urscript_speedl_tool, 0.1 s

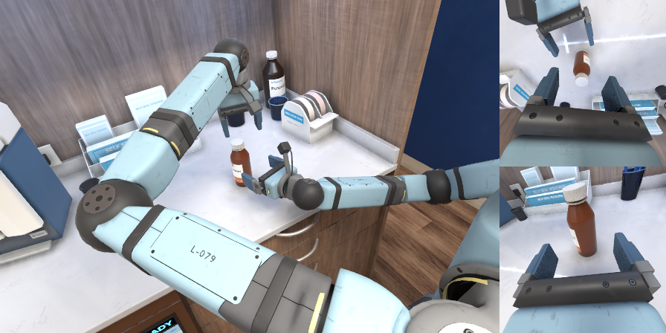R -36 527 644, -66 9 74, 75 0 67, 94. L -66 374 640, 0 100 0, -97 0 -24, 72. Camera 1533, -8 62 78, 99 12 0

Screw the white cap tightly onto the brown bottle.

speedl(in_tool([0.011, 0.001, -0.010, 0.00, 0.00, 0.00]), a=5) # right
rq_move(1) # right
speedl(in_tool([-0.001, -0.001, 0.000, 0.00, 0.00, 0.00]), a=5) # left
rq_move(59) # left
